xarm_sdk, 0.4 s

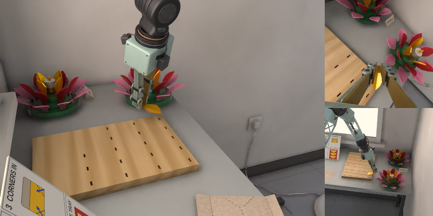R 823 40 83, 28 -27 -92, -26 -95 20, 17. Base. Camera 465 843 506, 29 -84 -46, -94 -33 0
arm.set_servo_cartesian([823.0, 40.5, 82.6, 168.0, -19.5, -11.3])
arm.set_gripper_position(84)
base.move(0.0, 0.0, 0.0)

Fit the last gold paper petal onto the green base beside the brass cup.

arm.set_servo_cartesian([822.3, 40.8, 84.5, 168.0, -19.7, -11.7])
arm.set_gripper_position(83)
base.move(0.0, -0.1, 0.0)
